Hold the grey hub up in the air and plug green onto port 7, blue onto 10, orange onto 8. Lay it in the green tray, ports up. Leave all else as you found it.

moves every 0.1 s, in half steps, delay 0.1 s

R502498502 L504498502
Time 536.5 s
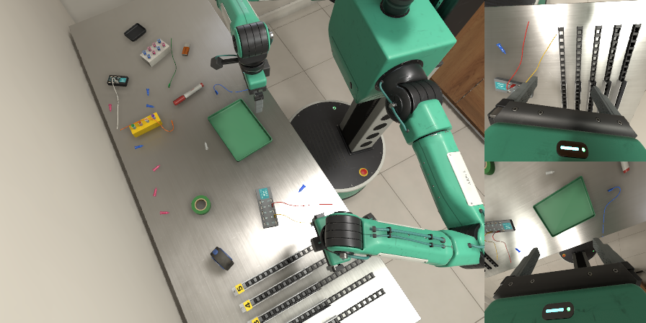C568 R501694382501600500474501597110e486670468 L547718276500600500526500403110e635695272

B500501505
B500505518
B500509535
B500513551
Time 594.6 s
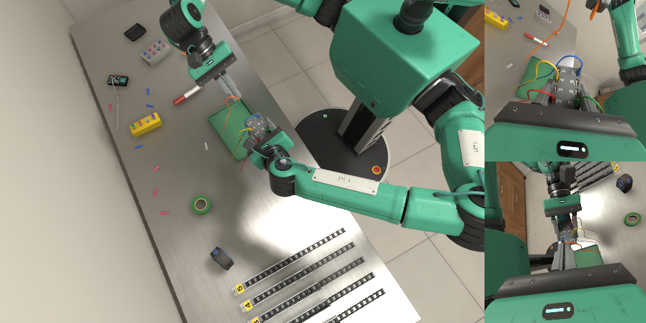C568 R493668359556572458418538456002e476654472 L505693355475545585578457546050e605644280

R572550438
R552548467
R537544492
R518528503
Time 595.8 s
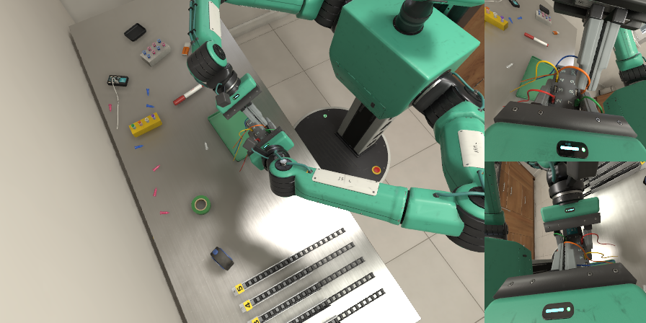C568 R508681348561569460422543455002e473662461 L506693355475545585578457546050e605644280

hold
hold
hold
hold
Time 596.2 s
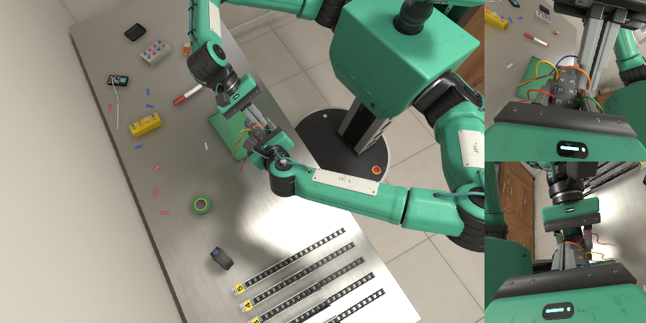C568 R508681348561569460422543455002e473662461 L506693355475545585578457546050e605644280

hold
hold
hold
hold
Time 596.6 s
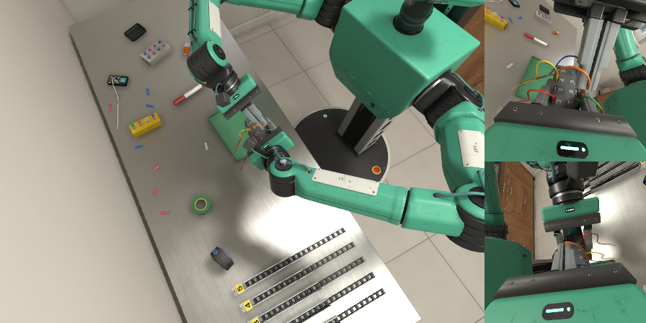C568 R507681348561569460422543455002e473662461 L506693355475545585578457546050e605644280

hold
hold
hold
hold
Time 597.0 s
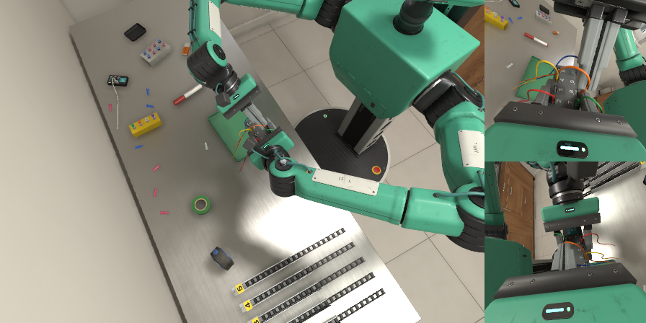C568 R508681348561569460422543455002e473662461 L506693355475545585578457546050e605644280

hold
hold
R502502502
R500508504502498500500
R500508506
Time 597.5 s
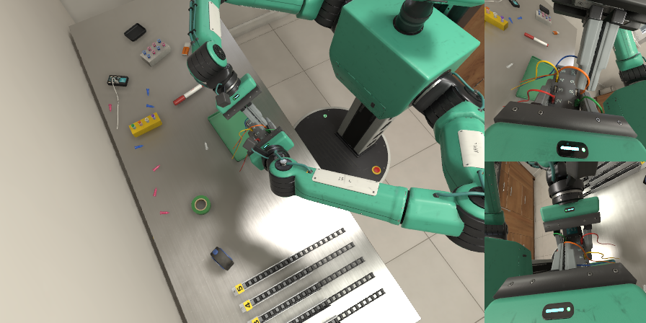C568 R507682348561569460422543455002e473663461 L506693355475545585578457546050e605644280

R502506504
R504504504
hold
hold
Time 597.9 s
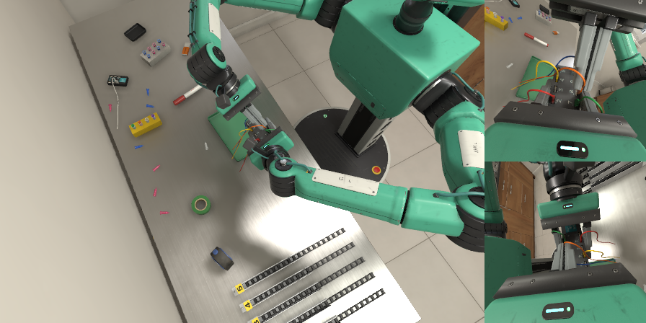C568 R507683349561569461422543454002e472663461 L506693355475545585578457546050e605644280

hold
R502500502
R504504504502500502500
R504506504
R504506504
R504506504
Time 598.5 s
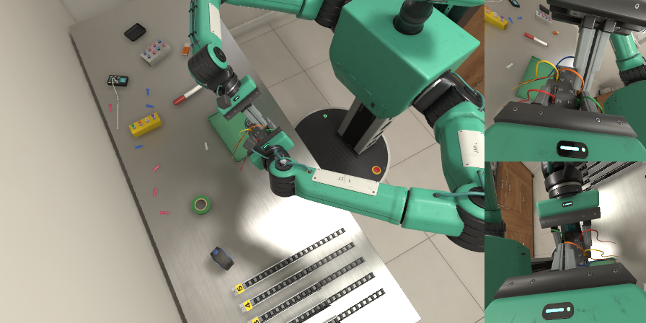C568 R508684349561570462422543455002e472664462 L506693355475545585578457546050e605644280

R504506504
R506506504
R506508504e500500502
R506510504500500500500e500500502
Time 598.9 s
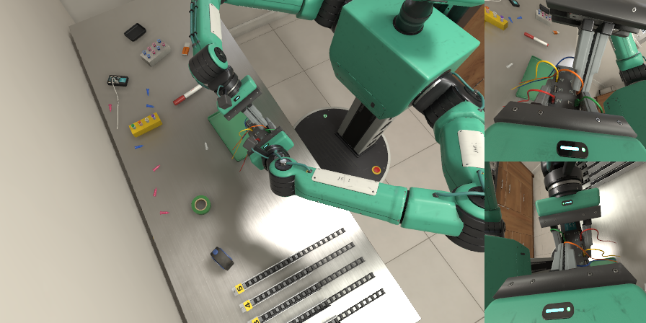C568 R508685350561570461422543455002e472664463 L506694355475546585578457546050e605644280

R506510506
R506512506
R506512506
R506512504
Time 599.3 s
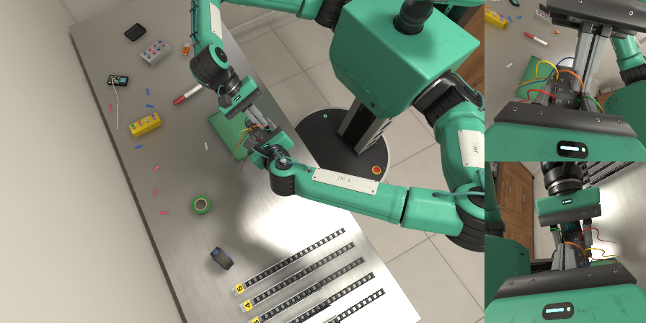C568 R508686351561569460422543455002e472664464 L506694355475546585578458546050e604644280

hold
R504502500
R502496498
R500494498
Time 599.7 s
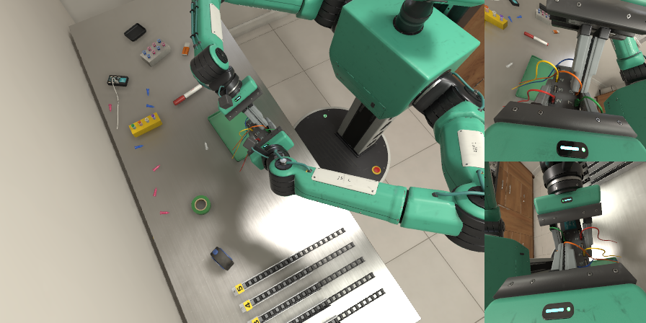C568 R508687351561569461422543455002e472664464 L506694355475546585578458546050e604644280

R500494498
hold
R502496500
hold
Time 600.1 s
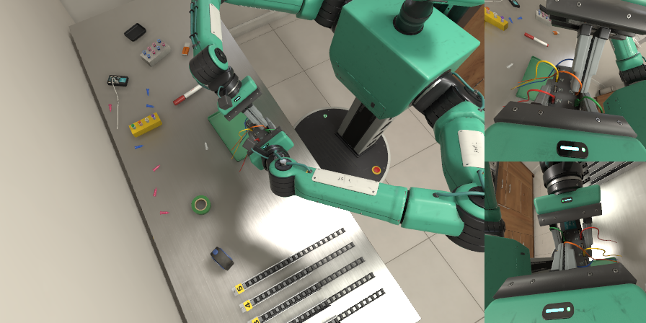C568 R508686350561569462422543455002e472664463 L505693355475545585578457546050e605644280

hold
hold
hold
hold
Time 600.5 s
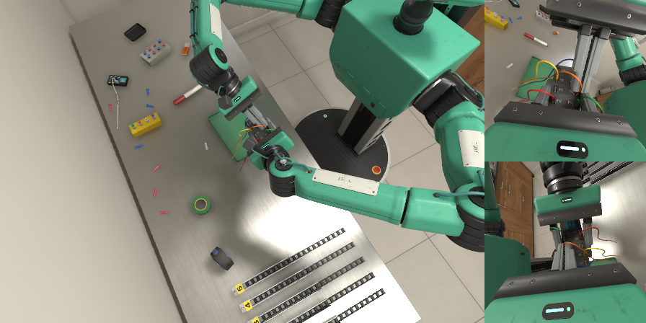C568 R508686350561570462422543455002e472664463 L505693355475545585578457546050e605644280

hold
hold
hold
R502496502500500500511
hold
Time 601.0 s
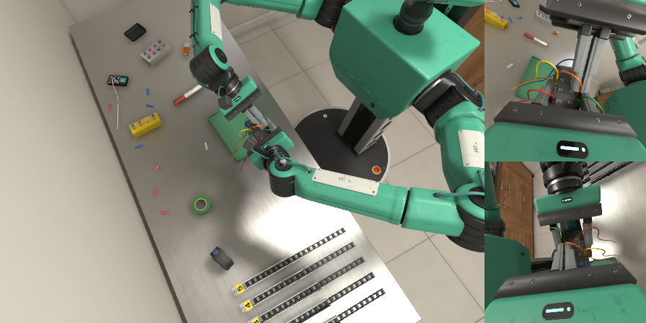C568 R508686350561570462422543455004e472664463 L506693355475545585578457546050e605644280

R502498500
hold
R494490506
R479474517
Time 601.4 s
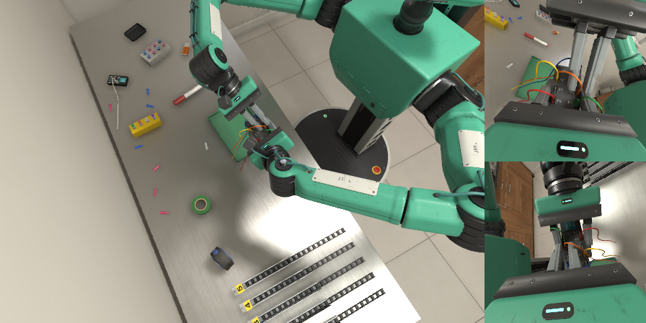C568 R508685350561570462422543455013e472664463 L506693355475545585578457546050e605644280

R464460526
R456458534e503488520
R456478536500500500540
R464516532502500500540
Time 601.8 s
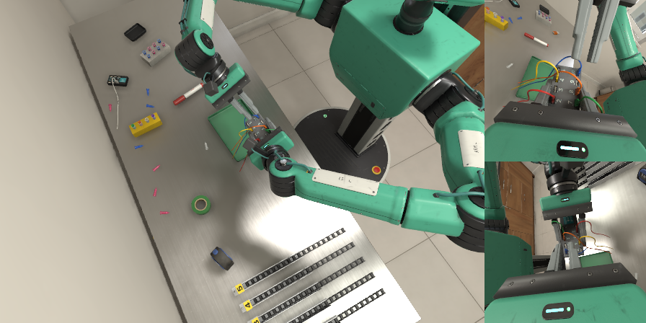C568 R499678356561569461422543455014e473662466 L505693355475545585578457546050e605644280

R477534523502500500540
R491520510
hold
R504498500
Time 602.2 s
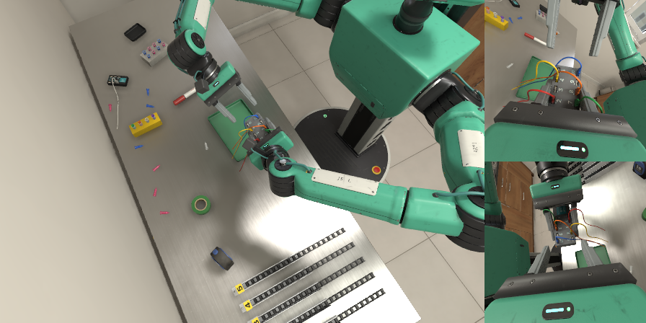C568 R495683359561570462422543455063e472665470 L505693355475545585578457546050e605644280

R506504500
R512514497
R518522493
R523524491
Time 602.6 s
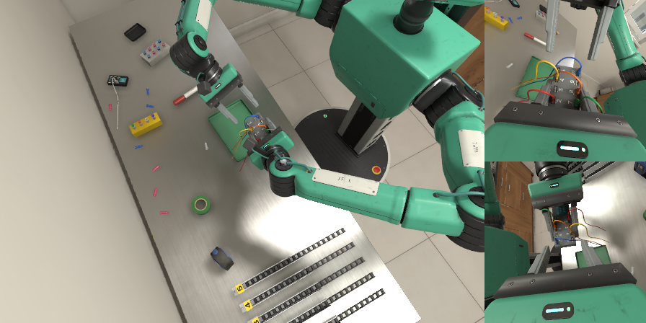C568 R497685359561570462422543455063e472666470 L505693355475545585578457546050e605644280

R523522491
R518518493e500500494
R514514497e500500494
hold
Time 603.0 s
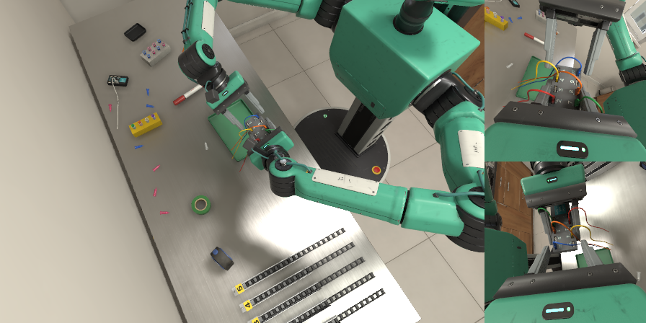C568 R500690357561570462422543455063e472667469 L506693355475545585578457546050e605644280

R504500500
R502498500500500500460
R502498500500500500460
R502498502500500500460
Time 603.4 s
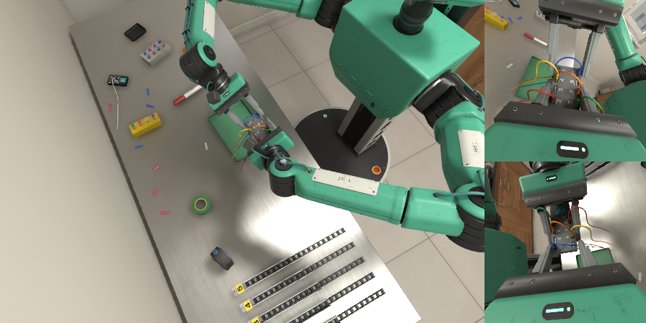C568 R501690357561570462422544455050e472667469 L505693355475545585578457546050e605644280

R504498502500500500490
R502498502500500500490 L502498500500500502510
R502498500500500500490 L502498500500500502504
hold
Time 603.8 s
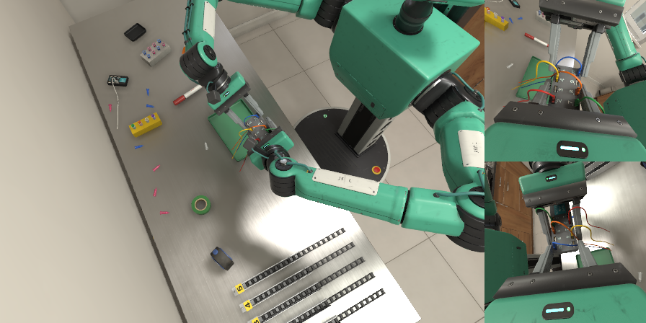C568 R501690357561570462422543455050e472667469 L505693355474545585578458546059e605644280

hold
L504498500
L507492488
L509486477e510494499
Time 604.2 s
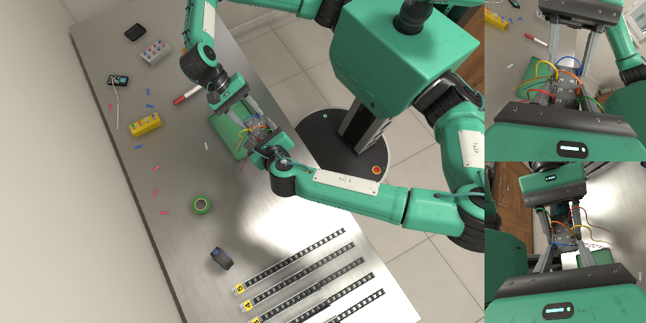C568 R501690357561570462422544455050e472667469 L506693354474545585578458546054e605644280

L514484467498502498500
L518488465496504496500
L518496469494504494500
L515498475494504494500
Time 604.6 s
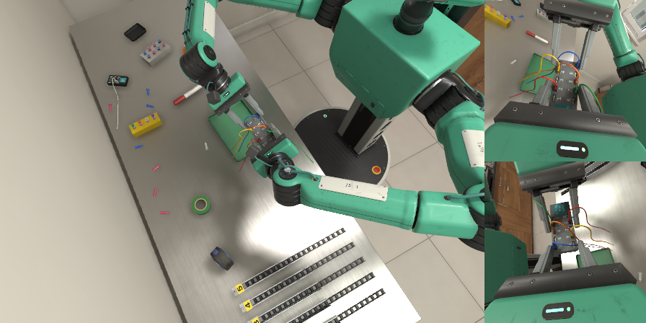C568 R501690357561570462422544455050e472667469 L508691347477547585578457545054e609643279

L511498487
hold
hold
L502500502500500500460
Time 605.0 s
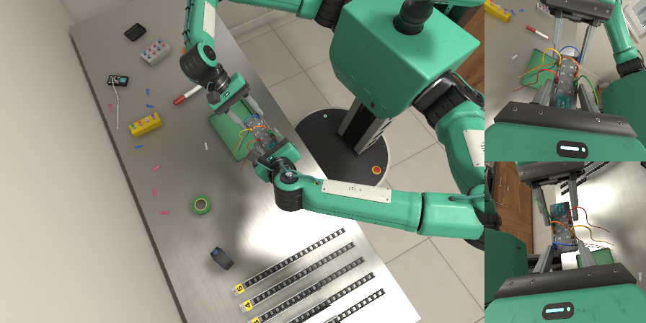C568 R501690357561570462422544455050e472667469 L510690345479549584578456545054e610642279

L502500502500500500460
L502498502500500500460
L504498502500500500490
R502498502498500500512 L504498502500500500490
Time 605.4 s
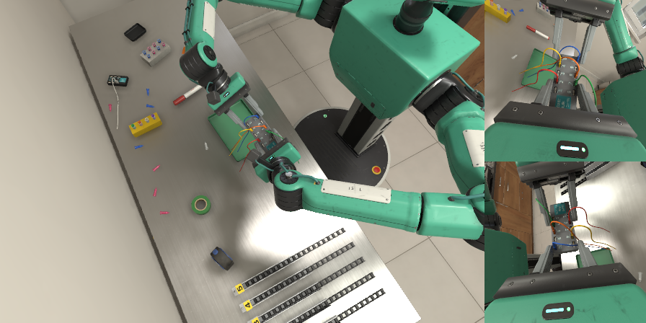C568 R501690357561570462422544455050e472667469 L510691345479549584578456545049e610642279

L502498502500500500490
hold
R502498500 L502498500
hold
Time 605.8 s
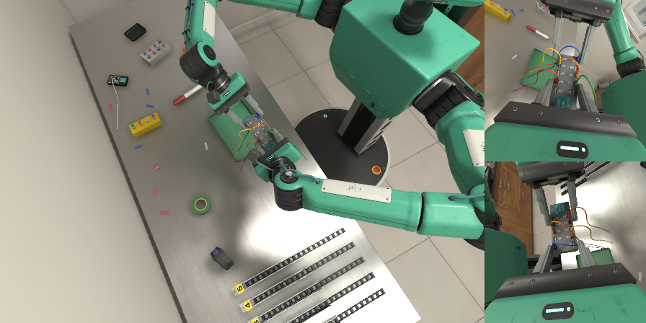C568 R501690357561570462422543455059e472667470 L510691345479549584578456545049e610642279

hold
hold
R502498502
hold
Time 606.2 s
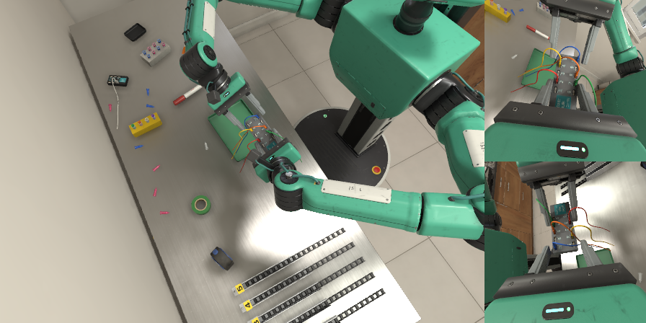C568 R501690357561570462422543455062e472667470 L510691345479549584577456545049e610642279

hold
hold
hold
L502498502
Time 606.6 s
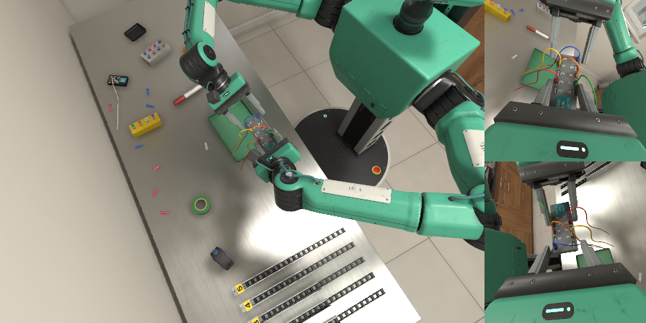C568 R501690357561570462422543455062e472667470 L510691345479549584577456545049e610642279

hold
L502498504
hold
hold
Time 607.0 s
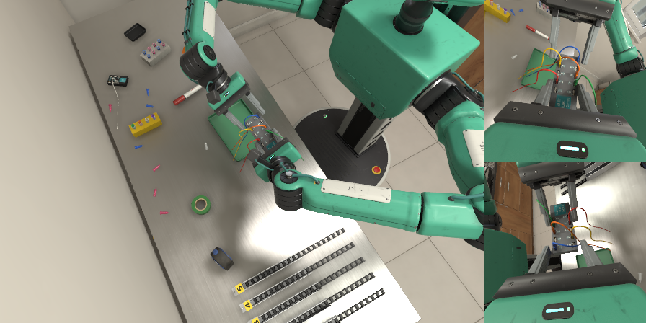C568 R501690357561570462422543455062e472667470 L510691345479549584577456545049e610642279

L502498500
hold
hold
hold
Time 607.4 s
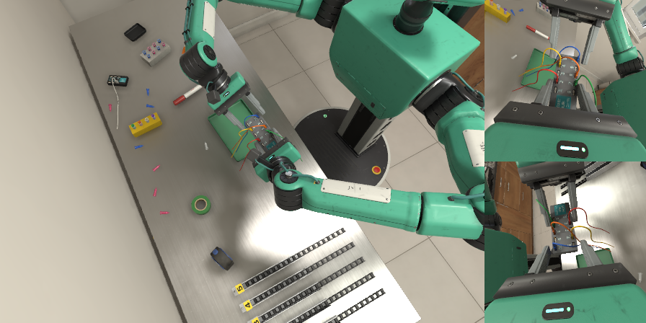C568 R501690357561570462422543455062e472667470 L510691345479549584577456545049e610642279

hold
hold
hold
hold
R481474515
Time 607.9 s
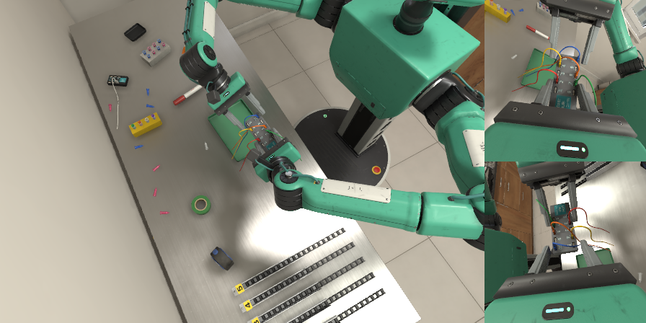C568 R501690357561570462422543455062e472667470 L510691345479549584577456545049e610642279

R460452534
R450452559e506490538
R453464579e507496554 L498498506
R457476592e508506567 L479500517498504500500
